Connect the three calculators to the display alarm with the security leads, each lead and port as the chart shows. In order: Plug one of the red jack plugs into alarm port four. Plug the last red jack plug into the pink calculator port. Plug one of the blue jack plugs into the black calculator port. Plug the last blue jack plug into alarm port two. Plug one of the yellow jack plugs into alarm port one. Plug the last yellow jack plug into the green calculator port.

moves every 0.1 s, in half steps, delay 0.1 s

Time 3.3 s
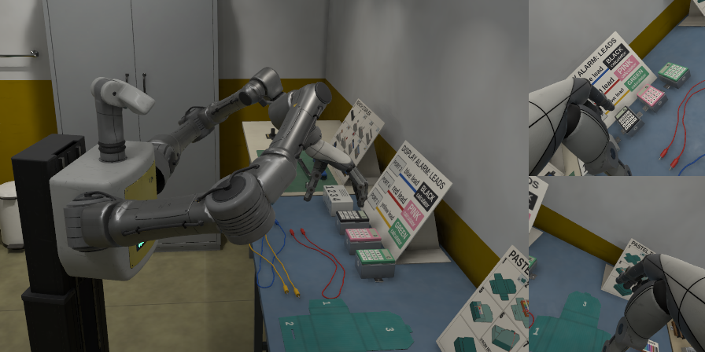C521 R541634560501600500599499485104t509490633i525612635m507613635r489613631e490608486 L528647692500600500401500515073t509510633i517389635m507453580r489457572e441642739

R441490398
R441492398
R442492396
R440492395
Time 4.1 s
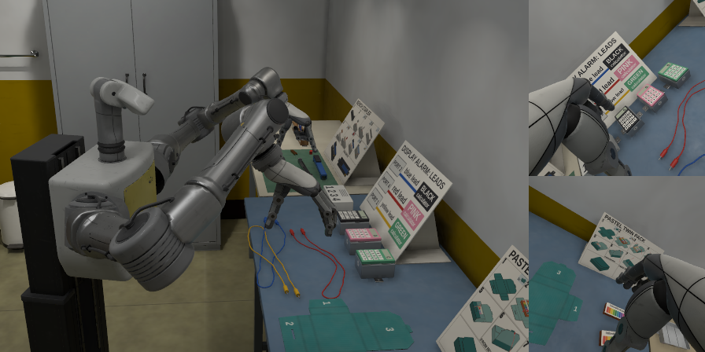C521 R518631518501600500599499485104t509490633i525612635m507613635r489613631e457609450 L528647692500600500401500515073t509510633i517389635m507453580r489457572e441643739

R441492398
R441492398
R439492397
R441494398
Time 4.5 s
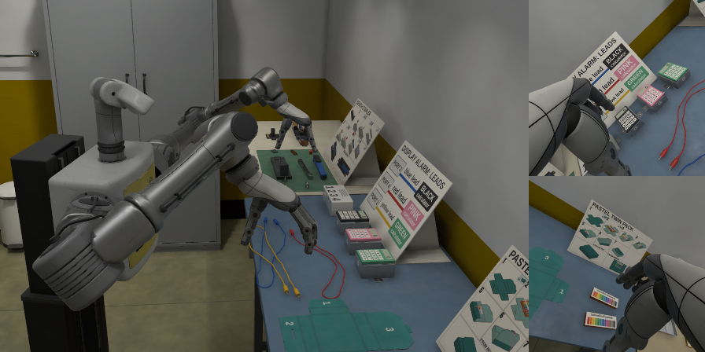C521 R507630497500600500599500485104t509490633i525612635m507613635r489613631e432611439 L528647692500600500401500515073t509510633i517389635m507453580r489457572e441643739

R441494398
R442492399
R445492403
R448492409
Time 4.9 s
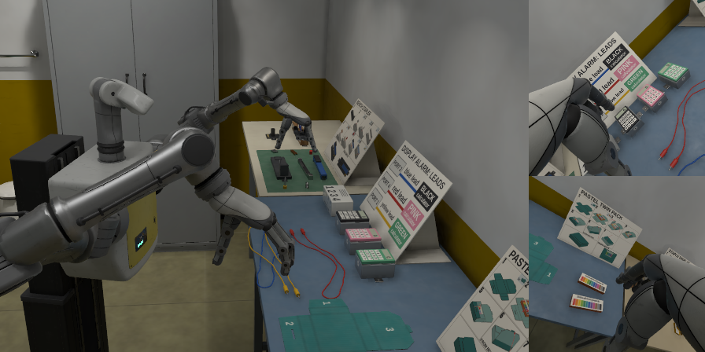C521 R494629473500600500599500486104t509490633i525612635m506613635r489613631e396606439 L528646692500600500401500515073t509510633i517389635m507453580r489457572e441642739

R460494428e418476527
R470496449e449490518
R485498474e477498507
R494500491e493500500
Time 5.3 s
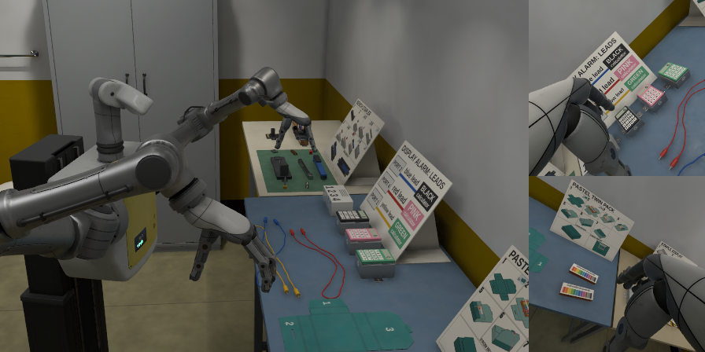C521 R487628462500600500599500485104t509490633i525612635m506613635r489613631e383602443 L528647692500600500401500515073t509510633i517389635m507453580r489457572e441642739

hold
hold
hold
hold
R497498501
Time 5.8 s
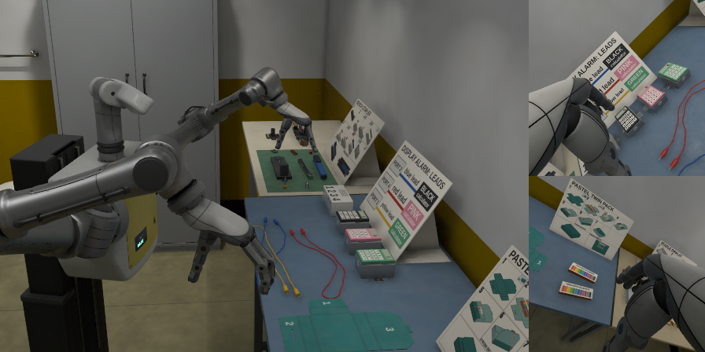C521 R487628462500600500599500485104t509490633i525612635m506613635r489613631e383602443 L528647692500600500401500515073t509510633i517389635m507453580r489457572e441642739

R496498502
hold
R496498500
hold
hold
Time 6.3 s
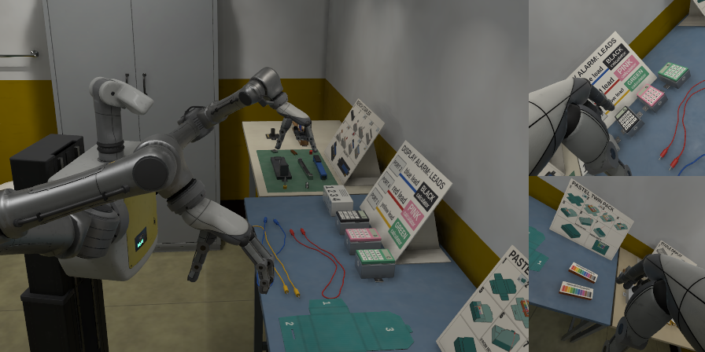C521 R487628462500600500599500485104t509490633i525612635m506613635r489613631e382602443 L528647692500600500401500515073t509510633i517389635m507453580r489457572e441642739

L498498499
L503500499
L509500496498504496500
L519502493497506493500
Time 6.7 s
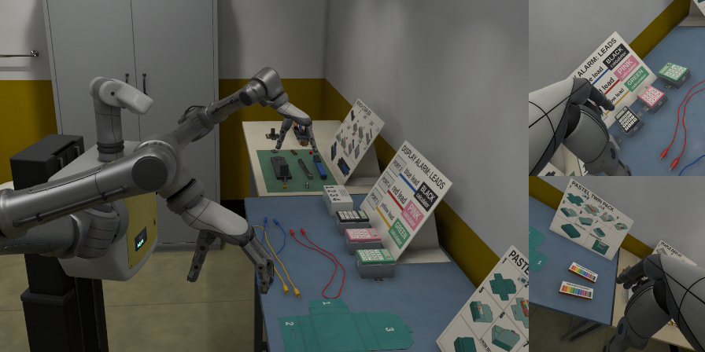C521 R487628462500600500599500485104t509490633i525612635m506613635r489613631e382602443 L529647691500600500401501516073t509510633i517389635m507453580r489457572e441642739

L526504488496508491500
L534504486496508488500e506496499
L543504484493510484500e506498499
R497498501 L550506484493512481500e508502498
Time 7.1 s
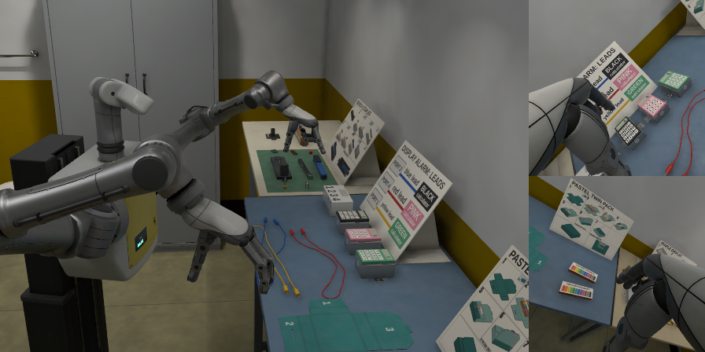C521 R487628462500600500599500485104t509490633i525612635m506613635r489613631e382602443 L537648688508600496403508522073t509510633i517389635m507453580r489457572e443641739

L556508481493516477500e508504498
L561508481492516474500e511506497
L566508480494518471500e511502497
L568508481495518466500e511504497
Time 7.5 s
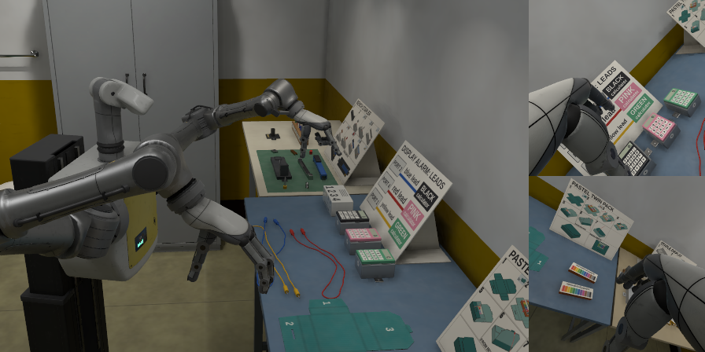C521 R487628462500600500599500485104t509490633i525612635m506613635r489613631e382602443 L551650684523597490409525532073t509510633i517389635m507453580r489457572e445641738

L568510481496518465500e514510497
L569510484496520460500e515508495
L566512484498522457500e511506497
L562510487501522456500e514504497
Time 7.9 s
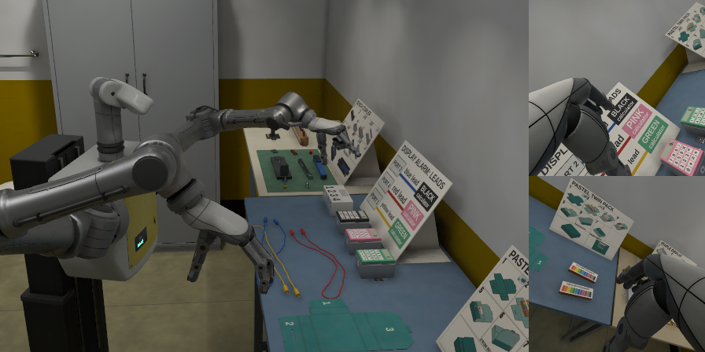C521 R487628462500600500599500485104t509490633i525612635m506613635r489613631e382602443 L566652680545588484424547544073t509510633i517389635m507453580r489457572e448641738

L554512489502522454500e514508497
L546514490504522451500e511506497
L536516491506524448500e511508497
L525518494509524447500e514504497
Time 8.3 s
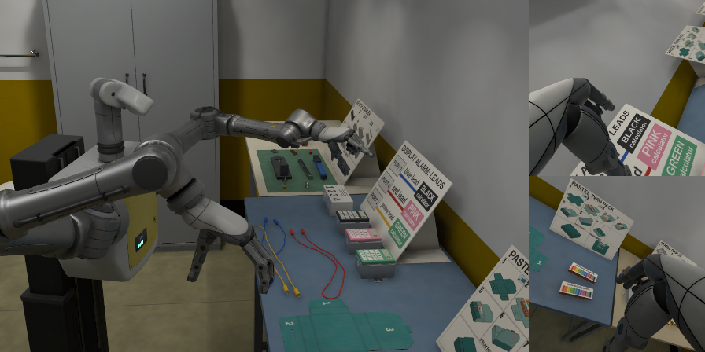C521 R487628462500600500599500485104t509490633i525612635m506613635r489613631e383602443 L577654678568570478451566557073t509510633i517389635m507453580r489457572e450640737

Re501498498 L513518494509526447500e515504495
Re508510498 L499522494509526447500e515502495
L486526489515532446500e518502494
L483510478523536444500e530498490
